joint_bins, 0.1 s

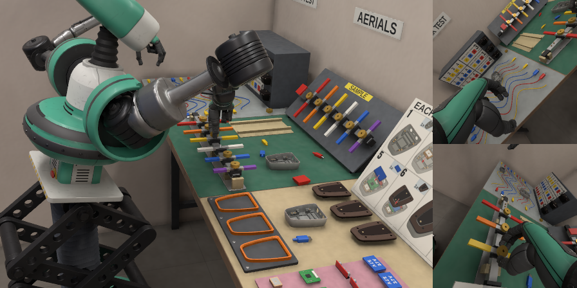R joints 147 35 -131 126 103 -25 16, 417 4 74, 0 1 -100, 43 90 0, 17, tips 15 31 124, 24 64 125, 6 63 124, -10 42 56, -22 41 51. L joints 119 109 -82 105 108 -80 -27, 399 499 173, 0 1 -100, -90 43 0, 50, tips 15 -14 125, 24 -79 125, 7 -80 125, -10 -40 66, -21 -39 59. Torso joints 164. Base. Camera -244 -1181 670, 45 79 -42, 88 -48 4

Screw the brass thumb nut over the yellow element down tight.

128 126 132 132 98 116 178 6 128 128 128 128 128 128 128 128 128 128 128 128 128 128 128 128 128 128 128 128 128 128 132 128 128 128 128 128 128 128 128 128 128 128 128 128 128 128 128 128 128 128
